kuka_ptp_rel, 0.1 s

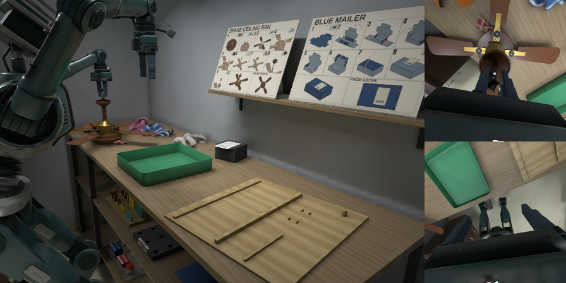R joints 151 20 -121 83 -35 96 -130, 405 -99 423, 0 0 -100, 0 -100 0, 110. L joints 144 82 -121 61 85 -113 -162, 338 665 279, 0 0 -100, 68 -74 0, 25. Torso joints 356. Base. Camera 148 -1130 477, 42 87 -26, 90 -43 1

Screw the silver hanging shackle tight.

L: PTP_REL {A1 0.21, A2 0.32, A3 0.11, A4 0.66, A5 -0.45, A6 0.09, A7 0.21}
L: GRIP(36.4)
